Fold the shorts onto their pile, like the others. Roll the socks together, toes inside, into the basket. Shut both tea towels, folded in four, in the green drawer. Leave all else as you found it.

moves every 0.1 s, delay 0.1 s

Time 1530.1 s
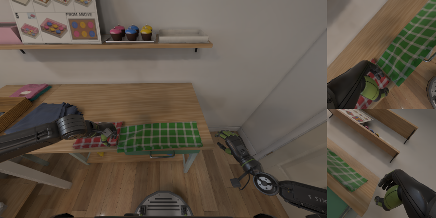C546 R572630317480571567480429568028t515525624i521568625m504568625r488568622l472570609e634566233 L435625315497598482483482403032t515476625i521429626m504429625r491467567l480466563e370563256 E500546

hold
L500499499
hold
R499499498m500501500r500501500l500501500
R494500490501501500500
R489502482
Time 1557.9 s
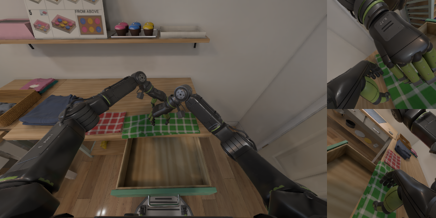C546 R496622337500600499400500499054t515512624i521581625m504582625r487582622l473584609e571600292 L496623366500600500400500498054t515488625i521419626m504419625r487418622l473416609e430573306 E500546

hold
hold
hold
hold
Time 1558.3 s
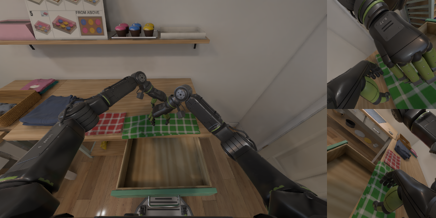C546 R496622338500600500400500499054t515512624i521581625m504582625r487582622l473584609e571601295 L496622367500600500400500498054t515488625i521419626m504419625r487418622l473416609e430573308 E500546

hold
hold
hold
hold
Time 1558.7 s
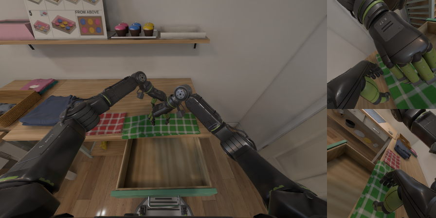C546 R496622338500600499400500499054t515512624i521581625m504582625r487582622l473584609e571600294 L496623367500600500400500498054t515488625i521419626m504419625r487418622l473416609e430573307 E500546

hold
R500507499 L500507499
R500515500 L500515499
R501519500 L500519499
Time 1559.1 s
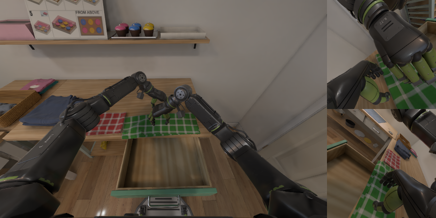C546 R496623338500600500400500499054t515512624i521581625m504582625r487582622l473584609e571601294 L496623367500600500400500498054t515488625i521419626m504419625r487418622l473416609e431574307 E500546

R501518499 L501517499
R501518498 L501517498
R501518499501499500500 L500517498
R500517500 L500517499
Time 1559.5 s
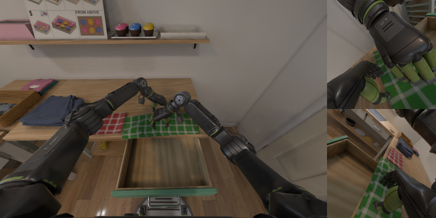C546 R496633338500600500400500499054t515512624i521581625m504582625r487582622l473584609e571605291 L496633367500600500400500498054t515488625i521419626m504419625r487418622l473416609e433579306 E500546

R500515499 L500515499
R500508499 L500508499
hold
hold
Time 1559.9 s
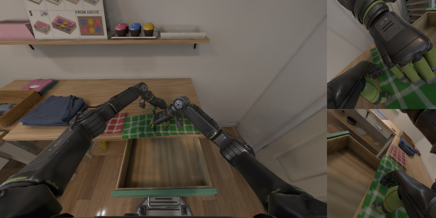C546 R496638338500600500400500498054t515512624i521581625m504582625r487582622l473584609e571606289 L496638367500600500400500498054t515488625i521419626m504419625r487418622l473416609e434581306 E500546

L500498498
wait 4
R499498499
hold
hold
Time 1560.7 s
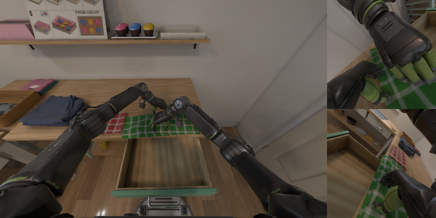C546 R496638338500600500400500498054t515512624i521581625m504582625r487582622l473584609e571606290 L496638367500600500400500498054t515488625i521419626m504419625r487418622l473416609e434581306 E500546

hold
R500500499 L500500498
R500501499 L500501498
R500502498 L500502499
R500502498 L500502499
R500502499 L500502499
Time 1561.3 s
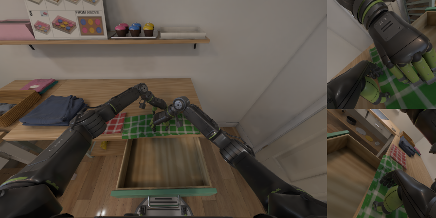C546 R496639338500600500400500498054t515512624i521581625m504582625r487582622l473584609e571606289 L496639367500600500400500498054t515488625i521419626m504419625r487418622l473416609e434581306 E500546

R501502499 L500502499
R500502499 L500502499
R500503499 L500503498
L500503498
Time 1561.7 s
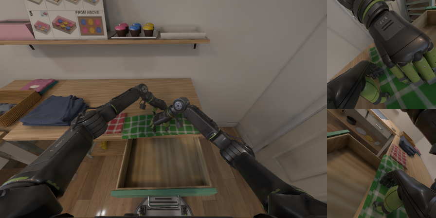C546 R496640338500600500400500498054t515512624i521581625m504581625r487582622l473584609e571607289 L496640367500600500400500498054t515488625i521419626m504419625r487418622l473416609e435582306 E500546

Rm499500500
L500503499m500499500
hold
Ri500501501
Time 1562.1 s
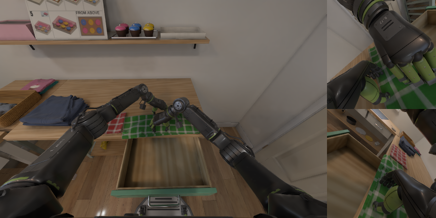C546 R496640339500600501400500498054t515512624i521581625m504581625r487582622l473584609e570607290 L496640368500600500400500498054t515488625i521419626m504419625r487418622l473416609e435582306 E500546

Rm500501501 Li500499499
hold
Rt500506500i500495500m500495500r500495500l500494500 Lt500495500i500505500m500504500r500505500l500506500
hold
Ri500495500m500495500r500495500l500494500 Lm500505501r500505500l500506500
Rt500504500i500494500m500495500r500495500l500494500 Lt500495500i500505500m500505500r500506500l500506500
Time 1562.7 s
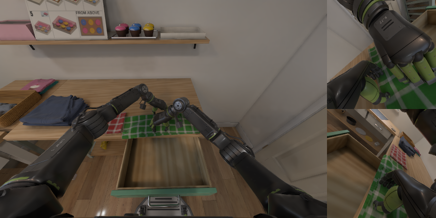C546 R496640339499600501400499498047t515515624i521578626m504577625r487578622l473578609e570607290 L496640368500600500400500498050t515487625i521422625m504422625r487423622l473422609e436582306 E500546

Rt500504500i500494500m500495500r500495500l500494500 Li500505500m500505500r500506500l500506500
Rt500504500i500494500m500495500r500495500l500495500 Lt500495500i500505500m500505500r500506500l500505500
R502503499t500504500i500494500m500495500r500495500l500495500 Li500505500m500505500r500506500l500505500
Rt500504500i500493500m500495500r500495500l500495500 Lt500494500i500505500m500505500r500506500l500505500
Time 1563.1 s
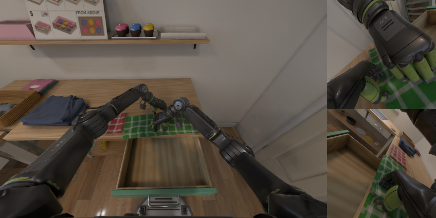C546 R496640339499600501400499498040t515518624i521573626m504572625r487572622l473572609e570607290 L496640368500600500400500498043t515485625i521427625m504427625r487429622l472428609e436582306 E500546

R502502499t500505500i500493500m500495500r500495500l500495500 Lt500494500i500505500m500505500r500506500l500505500
Rt500505500i500493500m500495500r500495500l500495500 Lt500493500i500505500m500505500r500506500l500505500
R502503499t500505500i500492499m500494500r500495500l500495500 L499502498t500493500i500505500m500505500r500506500l500505500
Rt500505500i500492499m500494500r500495500l500495500 Lt500492500i500505500m500505500r500506500l500505500
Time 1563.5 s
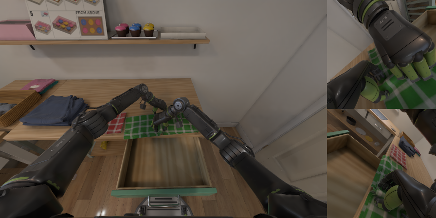C546 R496640339499600500400499498029t515523624i521567626m504566626r487566622l473566609e571607290 L496640368500600500400500498033t515482625i521433625m504433625r487437622l472434609e436582306 E500546

Rt500505500i500493500m500494500r500495500l500495500 L500503498t500492499i500505500m500505500r500506500l500505500
Rt500506500i500495500m500494500r500495500l500495500 Lt500492499i500506500m500505500r500506499l500505500
Rt500506500i500494500m500494500r500495500l500495500 Lt500492500i500506500m500505500r500506499l500505500
Rt500506500i500493500m500494500r500495500l500495500 Li500506500m500505500r500506500l500505500
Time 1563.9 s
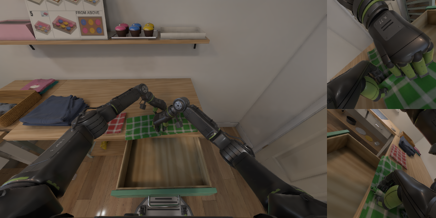C546 R496640339499600501400499498016t515528625i521558626m504559626r487559622l473559609e571607290 L496640368500600500400500498019t515474624i521439626m504439625r487445622l472441609e435582306 E500546

Rt500507500i500494500m500494500r500495500l500495500 Lt500494500i500506500m500505500r500505500l501505500
Rt500507500i500493499m500494500r500495500l500495500 Lt500492500i500506500m500505500r500505500l501505500
R501503499t500508499i500493498m500493499r500495500l500495500 Lt500492499i500507499m500505499l500505500
Rt501512497i499493498m501495498r500494500l500496500 Lt500492500i500507499m500505500l500504500
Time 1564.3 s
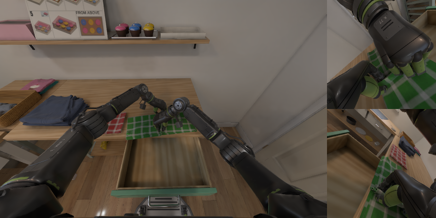C546 R496640339499600501400500498006t515531626i521552626m503553627r487553622l473553609e571606290 L496640368500600500400500498007t515467625i521446626m504446626r487452622l472447609e435582306 E500546

Rt503525491i498487495m501493496 Li500506498m500505500
R500502499t504536484i498481491m501490494 Lt501497499m500505500
Rt505537482i499479490m501489494 L499503499t501487496i499507498m500503498
R500502499 Lt503474490i498513495m500506496
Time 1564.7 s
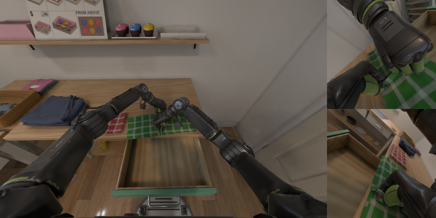C546 R496640339500600501400500498000t514535625i519550626m503550626r487548622l473549609e570606290 L496640368500600500400500498001t514465626i522449626m504449627r487453622l472451609e435582306 E500546

Lt504462483i497519491m501509494
R500503498 Lt505460481i497520490m501511494
Lt505461481
hold
hold
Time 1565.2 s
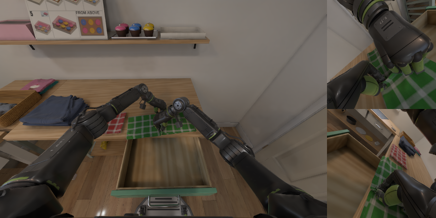C546 R496640339500600501400500498000t515535625i521550626m504550626r487548622l473549609e570606290 L496640368500600500400500498000t514463625i521449626m504448626r487453622l472451609e435582306 E500546

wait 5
L500503498
hold
R501502498
hold
hold
R500503498
L500502499
hold
hold
L500503498
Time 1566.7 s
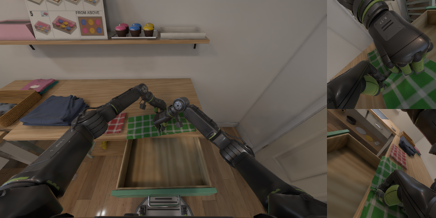C546 R496640339500600501400500498000t515535625i521550626m504550626r487548622l473549609e571606290 L496640368500600500400500498000t514463625i521449626m504448626r487453622l472451609e435582306 E500546

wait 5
L500502499
hold
hold
R501496499499501500500 L500496498
R501490499 L499489498
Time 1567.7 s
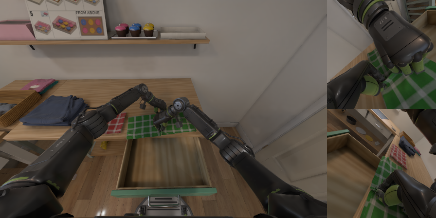C546 R496640339500600501400500498000t515535625i521550626m504550626r487548622l473549609e570606290 L496640368500600500400500498000t514463625i521449626m504448626r487453622l472451609e435582306 E500546

R500486499 L498485499
R499485498 L498484498
R499486498 L498485497
R498486498 L498485498
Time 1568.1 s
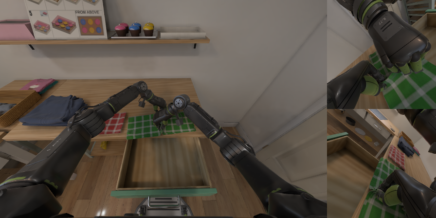C546 R496635338500600500400500499000t515535625i521550626m504550626r487548622l473549609e571605290 L495635367500600500400500498000t514463625i521449626m504448626r487453622l472451609e433580306 E500546

R498486499 L498486499
R498486499 L498486499
R498486499 L498486499
R498486499 L498486499
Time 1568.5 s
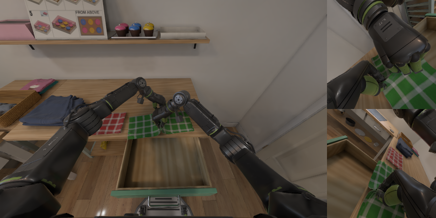C546 R495629338500600500400500499000t515535625i521550626m504550626r487548622l473549609e570603292 L494630367500600500400500498000t514463625i521449626m504448626r487453622l472451609e431578306 E500546

R497485498 L498485498
R497484498 L497484498
R497483499 L497483499
R497484499 L497483499
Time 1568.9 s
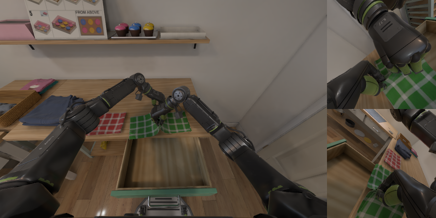C546 R494623338500600500400500499000t515535625i521550626m504550626r487548622l473549609e569600295 L493623367500600500400500498000t514463625i521449626m504448626r487453622l472451609e429574307 E500546

R497484498 L497483498
R497484499 L497484498
R497484499 L497484498
R497483499 L497484499e499490502
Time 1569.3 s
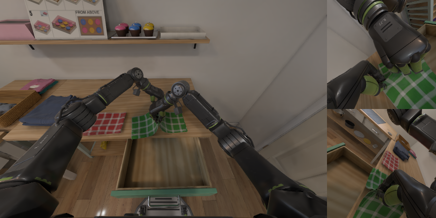C546 R493617338500600500400500499000t515535625i521550626m504550626r487548622l473549609e568598297 L492617367500600500400500498000t514463625i521449626m504448626r487453622l472451609e427572307 E500546

R497483498 L497483499e498487502
R497484498 L497484498e499490502
R497484498e500487508 L497484498e501493502
R498484499e503484509 L497484498
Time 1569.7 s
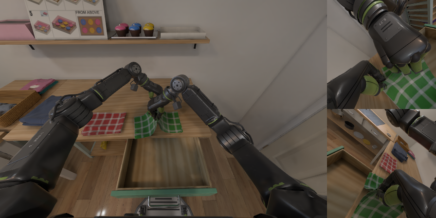C546 R491609338500600500400500499000t515535625i521550626m504550626r487548622l473549609e567593300 L491610367500600500400500498000t514463625i521449626m504448626r487453622l472451609e425568307 E500546

R498484499e501486508 L497484499
R497485499 L498485499
R497486498 L497485498
R498485498 L497485498
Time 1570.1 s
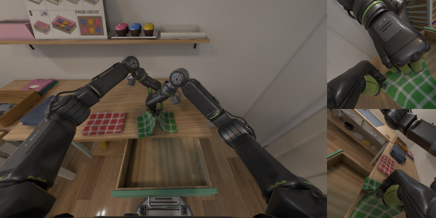C546 R490604338500600500400500499000t515535625i521550626m504550626r487548622l473549609e567589302 L489604367500600500400500498000t514463625i521449626m504448626r487453622l472451609e425565308 E500546

R498485498 L497485499
R497485499 L497486499
R497486499 L497486499
R497486498e499488505 L497485498
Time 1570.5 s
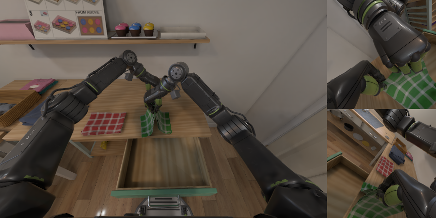C546 R489598338500600500400500499000t515535625i521550626m504550626r487548622l473549609e565586304 L488598367500600500400500498000t514463625i521449626m504448626r487453622l472451609e424563308 E500546

R497485498e501484506 L498485498
R498485499e501484506 L498485498
R498486499 L498486498
R498486499 L497486498
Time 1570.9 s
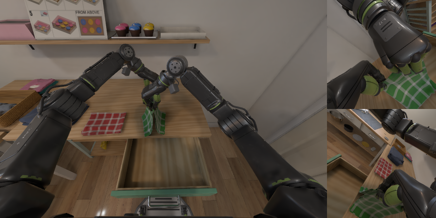C546 R487591338500600500400500499000t515535625i521550626m504550626r487548622l473549609e565579306 L487591366500600500400500498000t514463625i521449626m504448626r487453622l472451609e423559308 E500546

R497484498 L497485499
R497483498 L498484499
R498484498 L498483498
R499484499 L498483498
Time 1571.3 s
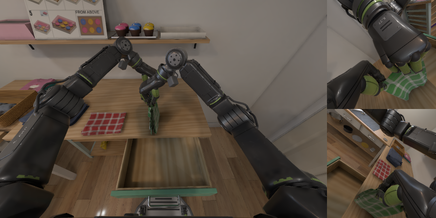C546 R486586338500600500400500499000t515535625i521550626m504550626r487548622l473549609e564576307 L485586366500600500400500498000t514463625i521449626m504448626r487453622l472451609e424557308 E500546

R498483499e499484504 L498484498
R498485498e503481504 L498485499
R499490499 L499490499
R501496499 L501496498
